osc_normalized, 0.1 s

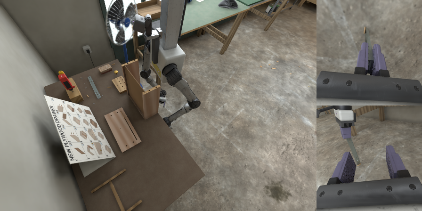R 54 107 274, 51 86 0, 86 -51 0, 60. L 73 377 229, -26 6 -96, -1 100 6, 8. Base. Camera 503 888 1700, -25 -47 -85, -92 40 5

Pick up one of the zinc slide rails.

[0.000, 0.000, 0.000, 0.000, 0.000, 0.000, -0.27, -0.001, -0.004, 0.000, 0.000, 0.000, 0.000, 1.00, 0.000, 0.000, 0.000]
